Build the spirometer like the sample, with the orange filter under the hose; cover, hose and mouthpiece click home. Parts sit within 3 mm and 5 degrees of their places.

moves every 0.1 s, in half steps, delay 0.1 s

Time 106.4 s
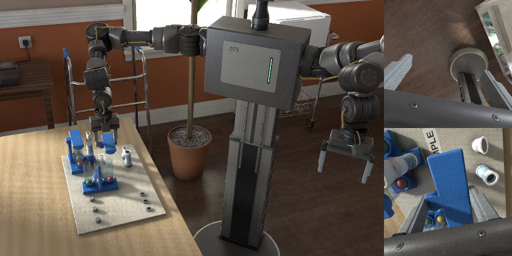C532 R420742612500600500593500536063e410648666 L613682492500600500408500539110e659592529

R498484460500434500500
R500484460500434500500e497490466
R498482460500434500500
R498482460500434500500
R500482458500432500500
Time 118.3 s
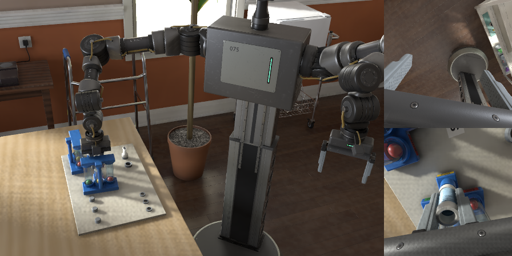C532 R414757593500600500596500529025e410653643 L613682492500600500408500539110e659592529

R500518500
R500526500
R500532500
R500536500
R500538502
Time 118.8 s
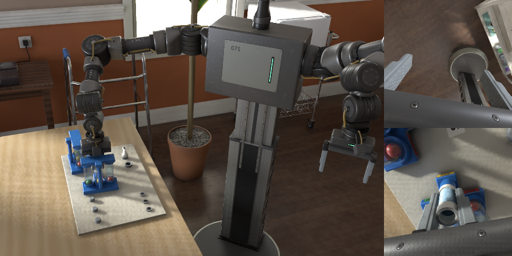C532 R414757593500600500596500529025e410654642 L614682493500600500408500539110e659592529

R500540502
R500538502
R500526502
R500514502
R500506502
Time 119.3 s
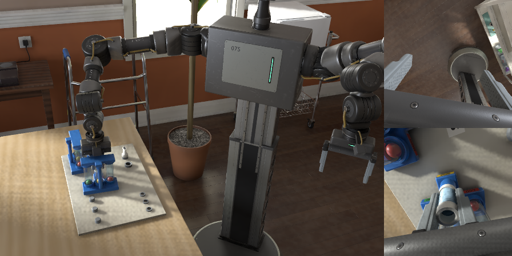C532 R414757593500600500596500529025e410654643 L614683493500600500408500539110e659592529

R500500502
R500494500
R500490500
hold
hold
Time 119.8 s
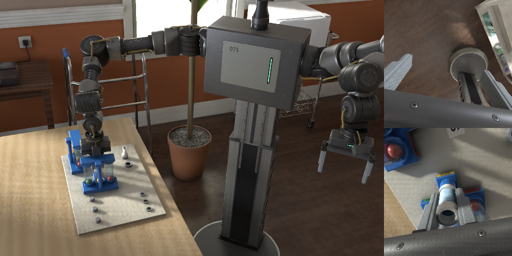C532 R414757593500600501596500529025e410654643 L613682492500600500408500539110e659592529

hold
hold
hold
R502502500
R502506500498500500510
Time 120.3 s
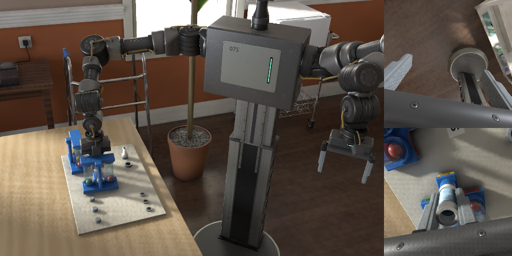C532 R414757593500600501596500529025e410653643 L613682492500600500408500539110e659592529

hold
R500500500
hold
hold
hold
R500478500e498486500
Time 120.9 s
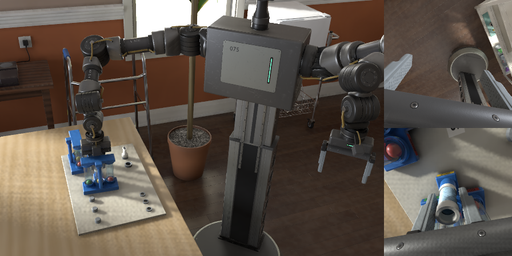C532 R414757593500600500596500529035e410654643 L613682492500600500408500539110e659592529

R500456500e496470511
R500436500
R501432504
R505444507
R509464517
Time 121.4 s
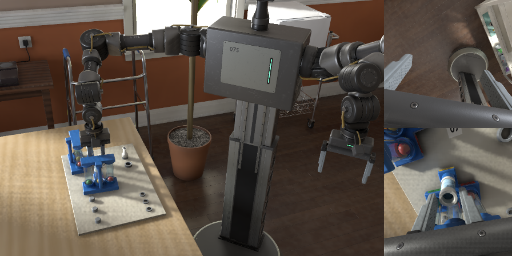C532 R414746593500600500596500529035e409648646 L613682492500600500408500539110e659593529

R520484537502498500500
R529496558
R541508579500496500500
R546516588500494498500
R549522594500494498500
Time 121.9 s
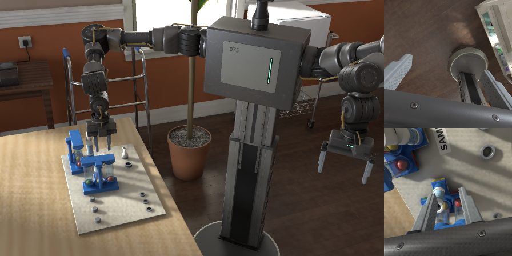C532 R420742604500600500595500531035e409646657 L613683492500600500408500539110e659593529

R549528592500494500500
R548532588500494500500
R545532580500494500500
R532532562
R520528539
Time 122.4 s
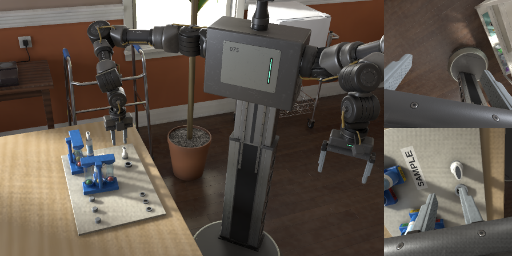C532 R433749626500600500593500536035e412648674 L613682492500600500408500539110e659593529

R509518519
hold
R500502500
hold
hold
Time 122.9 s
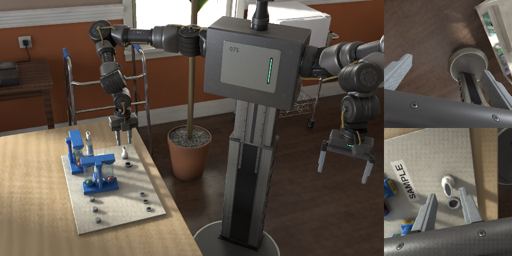C532 R435753631500600500593500536035e412649677 L613682492500600500408500539110e659593529

R500516500
R500534500
R500544500
R500540498
R500532500e497508480
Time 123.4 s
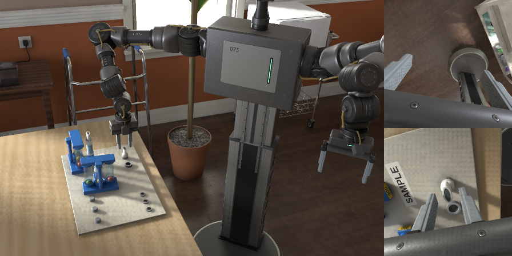C532 R435759632500600500593500536035e412651674 L613682492500600500408500539110e659593529

R502522500
R502510500
R500504500
hold
R500500500500500500472
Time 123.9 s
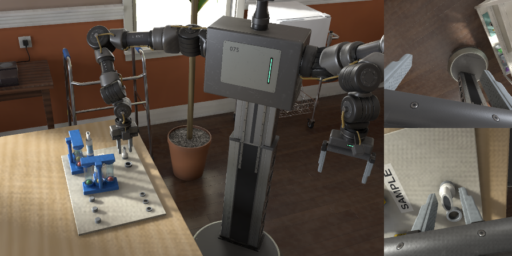C532 R435764632500600500593500536035e411652671 L613682492500600500408500539110e659592529

hold
hold
hold
hold
hold
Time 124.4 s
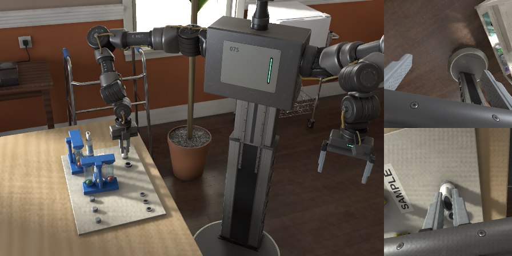C532 R435764631500600500593500536013e411653671 L613682492500600500408500539110e659592529

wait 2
R500480500
R498462498500498500500
R494450487500488500500
R488448474500474500500
R477448459500456500500
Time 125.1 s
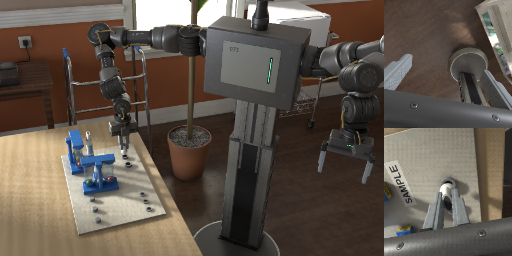C532 R435757631500600500592500539013e412650674 L613682492500600500408500539110e659592529

R472450450502444500500
R469454446502436500500
R472460448500434500500
R474464451500434500500
R474466451500434500500e494488462
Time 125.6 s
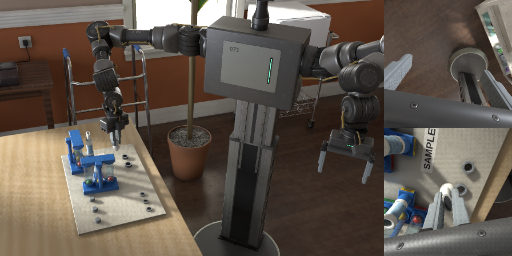C532 R428745619500600500563500578013e411647669 L613683492500600500408500539110e659592529

R474468451500434500500e494484462
R472468450500434500500
R472468448500434500500
R471468444500434500500
R468474440500440502500
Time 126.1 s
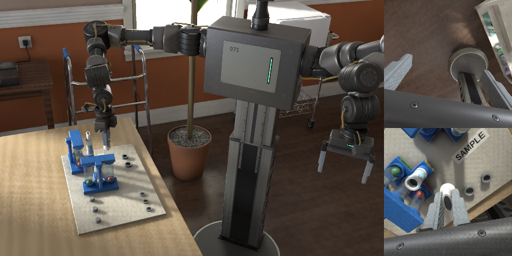C532 R421737606501600500509500600013e409644660 L613682492500600500408500539110e659592529

R468482440498448500500
R475500455498464500500
R486514472500480500500
R493514491500492502500
R498506498
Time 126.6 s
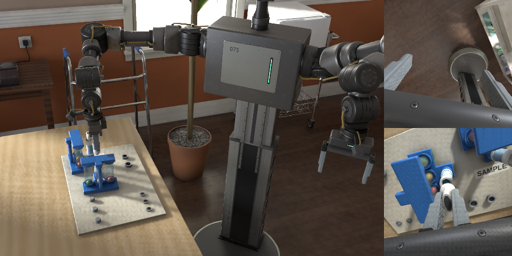C532 R414734594501600500471500596013e409643649 L613683492500600500408500539110e659592529

hold
hold
hold
R500508500
R500514500
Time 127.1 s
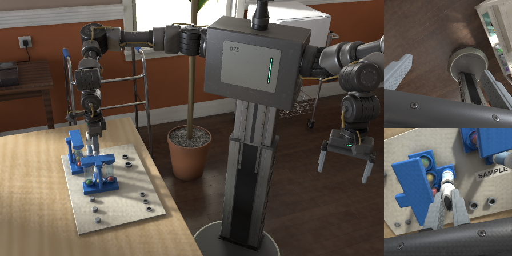C532 R414735593500600500470500595013e409644649 L613682492500600500408500539110e659592529

R500518500
R502516502
R502514502
R502514500
R500520500
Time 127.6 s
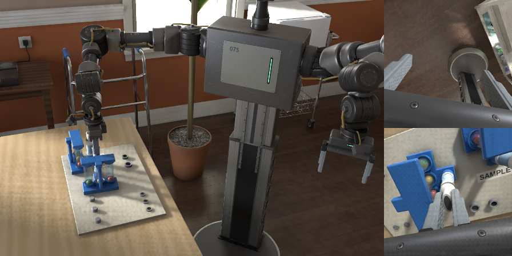C532 R414738593500600500470500595013e409645648 L613682492500600500408500539110e659592529

R500524500
R500530500
R500536500
R498538500e501506492
R498534502
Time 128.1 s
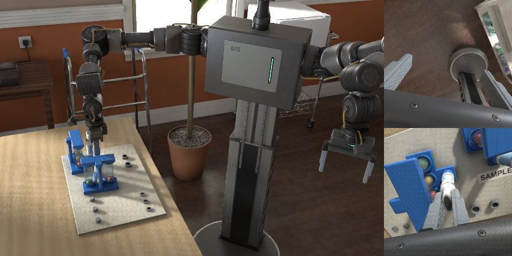C532 R414740593499600500470500595013e409646647 L614682493500600500408500539110e659592529

R498534502
R498532502
R498520502
R498510502
R498502502
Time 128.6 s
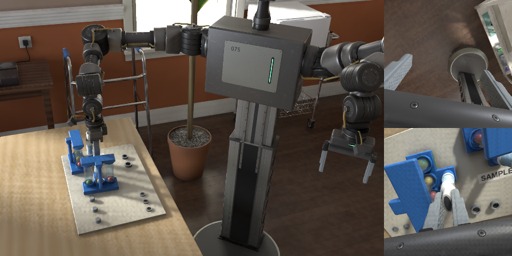C532 R414740593499600499470500595013e409645647 L614683493500600500408500539110e659593529

R500496502
R500492500
R500488500
hold
R502494500
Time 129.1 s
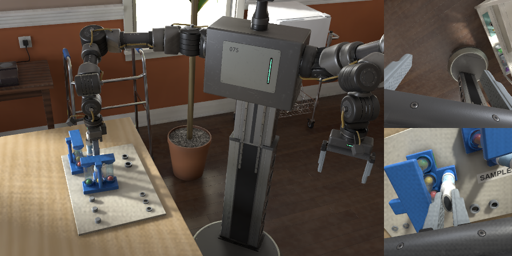C532 R414739593500600501470499595013e409645647 L613682492500600500408500539110e659593529

hold
hold
R500502500
R500508500500500498510
hold
